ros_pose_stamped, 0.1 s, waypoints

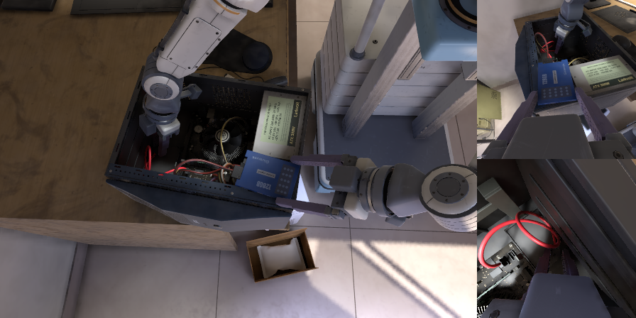R 445 -776 31, 17 -29 -94, -78 -63 5, 20. L 563 -484 182, -25 -73 -64, -95 32 0, 69. Camera 721 -540 728, -34 -6 -94, -5 100 -5
right_pose: {position: {x: 0.4450, y: -0.7763, z: 0.0311}, orientation: {x: 0.891, y: -0.422, z: 0.138, w: 0.095}}
right_gripper: {position: 0.0199}
left_pose: {position: {x: 0.5626, y: -0.4837, z: 0.1822}, orientation: {x: 0.528, y: -0.736, z: 0.247, w: 0.345}}
left_gripper: {position: 0.0693}

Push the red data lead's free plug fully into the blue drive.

right_pose: {position: {x: 0.4446, y: -0.7772, z: 0.0291}, orientation: {x: 0.890, y: -0.423, z: 0.138, w: 0.094}}
left_pose: {position: {x: 0.5619, y: -0.4833, z: 0.1819}, orientation: {x: 0.530, y: -0.735, z: 0.246, w: 0.345}}
left_gripper: {position: 0.0590}
